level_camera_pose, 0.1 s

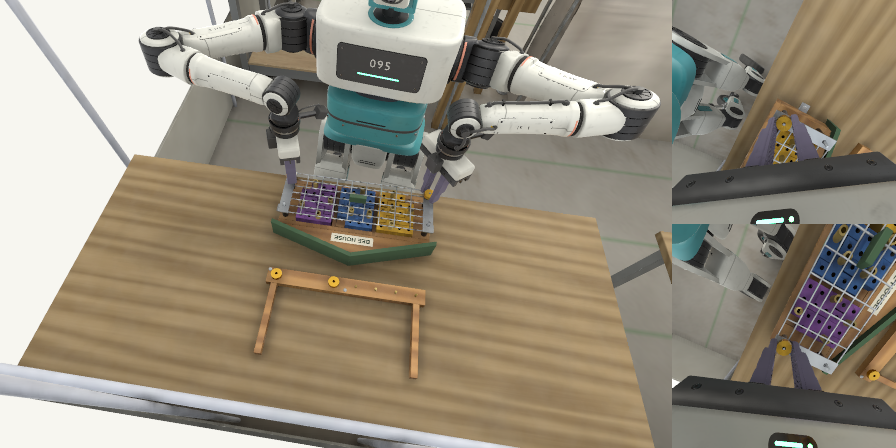R -91 772 597, 0 100 0, 18 0 -98, 25. L 276 770 545, 0 100 0, 49 0 -87, 27. Base. Camera 878, 3 87 50, 100 -4 0
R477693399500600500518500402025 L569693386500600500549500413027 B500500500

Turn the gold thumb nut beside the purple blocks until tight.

R477693400500600500489500401035 L569693386500600500519500402000
